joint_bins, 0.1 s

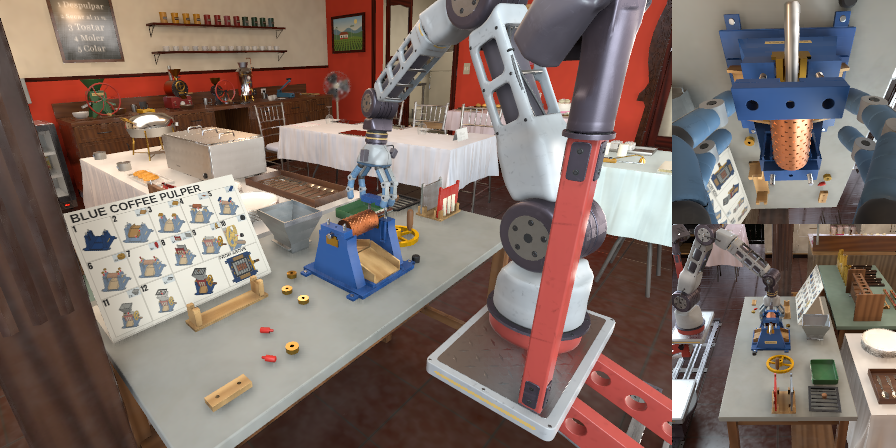R joints 15 21 107 10 55 159, 788 -94 197, -1 15 -99, -100 0 1, 83, tips 19 -44 148, 18 55 147, -18 58 147, -18 -58 147. Torso joints 369. Base. Camera 107 699 550, 67 -64 -38, -70 -71 -3

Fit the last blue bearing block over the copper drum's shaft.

128 128 128 127 128 129 138 128 128 128 128 128 128 128 128 128 128 128 128 128 128 128 128
